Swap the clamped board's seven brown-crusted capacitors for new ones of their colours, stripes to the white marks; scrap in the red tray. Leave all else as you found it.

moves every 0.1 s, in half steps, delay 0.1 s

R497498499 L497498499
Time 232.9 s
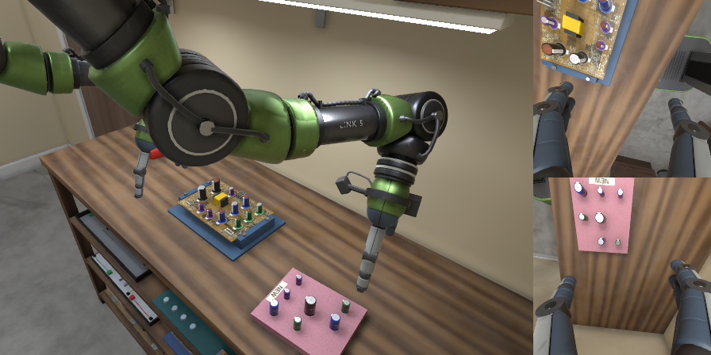C534 R547611355500600500547500588126t500425646i512574647m488574647e479536334 L436619426500600500453500412126t500575645i512426647m488426647e378536394

B504502494
B513506480
B524512461
B534516447
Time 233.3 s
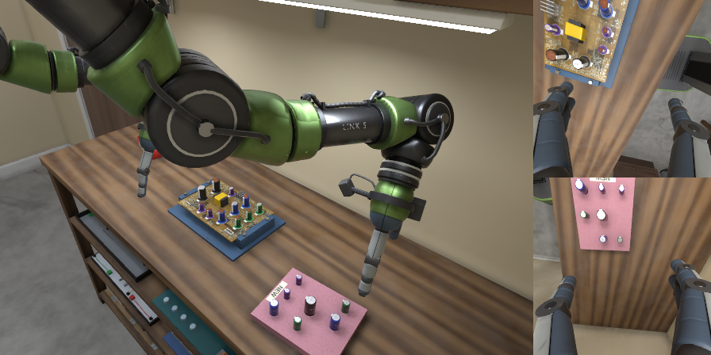C534 R548611352500600500550500586126t500425646i512574647m488574647e480536334 L440619426500600500450500414126t500575645i512426647m488426647e379536396

B539519439
B540518440
B534516448
B523511463
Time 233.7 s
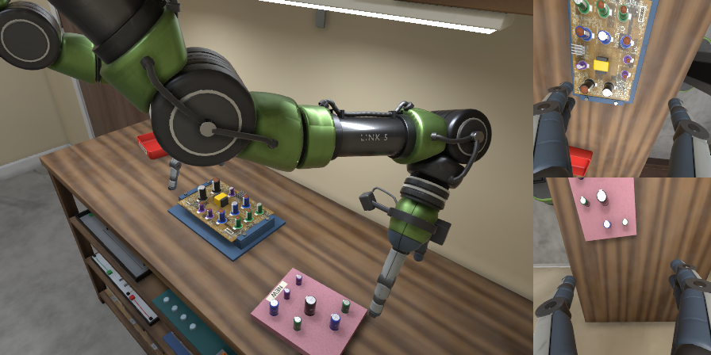C534 R553611341500600500564500577126t500425646i512574647m488574647e482536333 L459620433500600500436499423126t500575645i512426647m488426647e394535411

B510505482
R493494488
hold
hold
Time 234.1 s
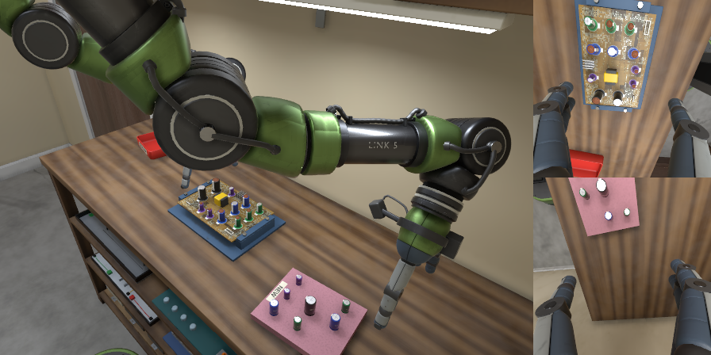C534 R554611336500600500568500573126t500425646i512574647m488574647e482536332 L465619432500600500432500427126t500575645i512426647m488426647e399536416

hold
hold
hold
hold
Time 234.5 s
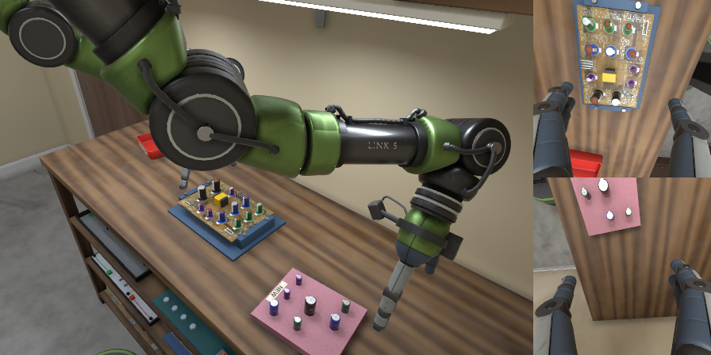C534 R554611336500600500568500574126t500425646i512574647m488574647e483536332 L464619432500600500432500427126t500575645i512426647m488426647e400535416

hold
hold
hold
hold
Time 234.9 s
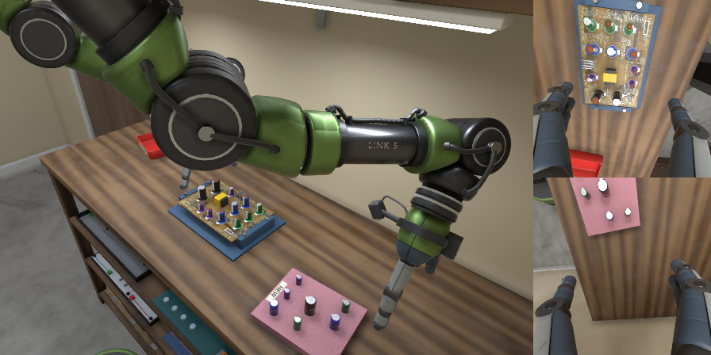C534 R554611336500600500568500573126t500425646i512574647m488574647e483536332 L464619432500600500432500427126t500575645i512426647m488426647e399536416

hold
R494494506500490500500t500507500i500493500m500493500 L506492501505486497500t500492500i500508500m500508500
R489486512500478500500t500512500i500488500m500488500 L513482499509470492500t500488500i500512500m500512500
R474476523500454500500i500489500m500489500 L521470496512452490500t500488500i500512500m500512500
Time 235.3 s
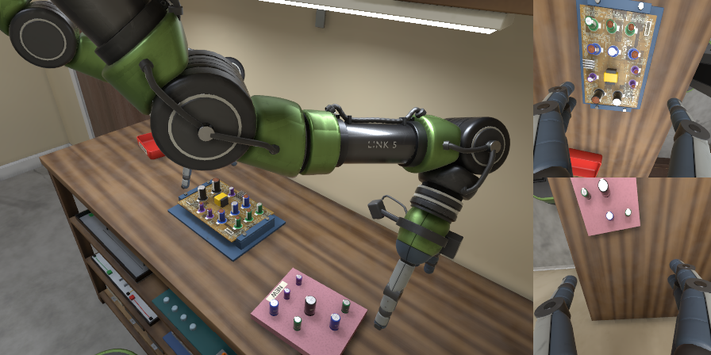C534 R554611336500600500566500575125t500428646i512570647m488570647e482536333 L465619432500600501435501424124t500571646i512430647m488430647e399536416

R460470535500434500500t500511499i500490499m500490499 L523464495513438487500t500489500i500511500m500511500
R449474547500410500500t500511500i500489500m500489500 L514464491510428489500t500489500i500511500m500511500
R443484555500394500500t500511500i500489500m500489500 L497470483506422494500t500489500i500511500m500511500
R440492562500384500500t500512500i500488500m500488500 L482480478501420497500t500489500i500511500m500511500
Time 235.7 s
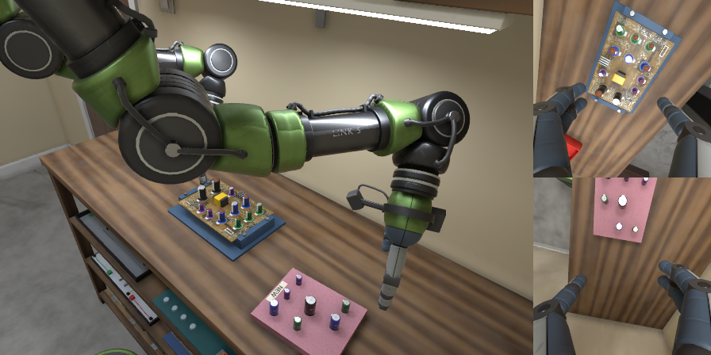C534 R548607343500600500531500595096t500443646i512556647m488556647e473541334 L469613431505599510467511406096t500557646i512444647m488444647e393540413

R438496563500380500500t500511500i500489500m500489500 L477486474496418500500t500489500i500511500m500511500
R438498563500378500500t500511500i500489500m500489500 L477492474492418498500t500489500i500511500m500511500
R440498562500380500500t500512500i500488500m500488500 L481494477489422498500t500489500i500511500m500511500
R445498556502390499500t500512500i500488500m500488500 L484498479487428499500t500489500i500512500m500512500
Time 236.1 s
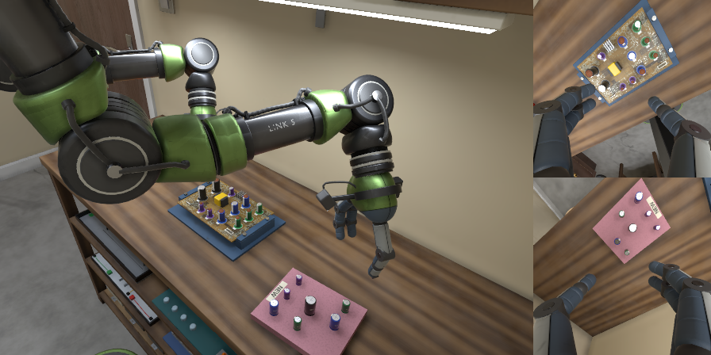C534 R538606354499600500461500592070t500456646i512543647m488543647e455548333 L466611427501600509514508401070t500544646i512457647m488457647e383545410

R453498549502406499500t500512500i500488500m500488500 L489498483487436499500t500488500i500512500m500512500
R464500537502430499500t500512500i500488500m500488500 L495498489489446498500t500488500i500512500m500512500
R476500525502452499500t500512500i500488500m500488500 L496500493493458497500t500488500i500512500m500512500
R487498513502474499500t500504499i500497499m500497499 L498498497496474498500t500496499i500504499m500504499
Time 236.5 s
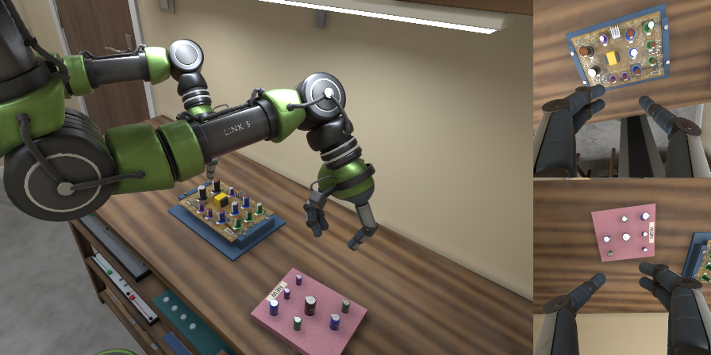C534 R531606362500600500420500559043t500470646i512530647m488530647e443551329 L464611424499600501549502413043t500531646i512470647m488470647e376547407

Rt500514495i500489497m500489497 Lt500485495i500512497m500512497
R496498500t500502500i500498500m500498500 Lt500497499i500502499m500502499
Rt500513497i500490498m500490498 Lt500487497i500510498m500510498
Rt500498502i500500501m500500501 Lt500502502i500500501m500500501
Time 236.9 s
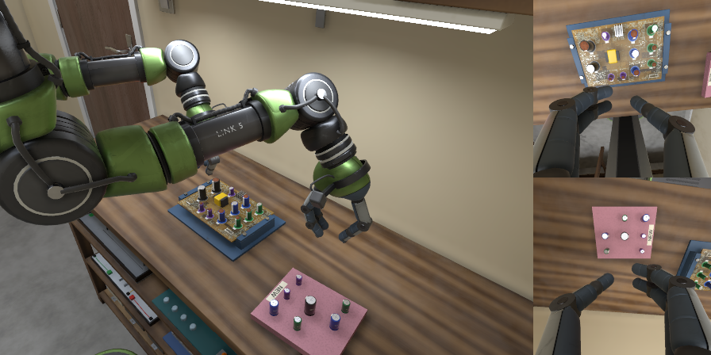C534 R530606363500600500415500553025t500479644i512522646m488522646e441551328 L464611424500600500556500417025t500520644i512479645m488479645e374548407

Rt500506499i500494499m500494499 Lt500494498i500505499m500505499
Rt500495502i500502501m500502501 Lt500505502i500498501m500498501
Li500498501m500498501
R494496499i500503501m500503501 L496498500
